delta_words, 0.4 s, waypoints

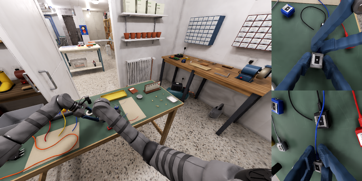R -236 556 440, -24 86 44, 23 49 -84, 6. L -278 551 432, 62 77 14, 26 -4 -96, 23. Camera 594, 0 58 82, 100 0 0

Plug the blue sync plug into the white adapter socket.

R right 1 up 1 tipaway 0 open 18 L left 1 tipaway 0 close 23
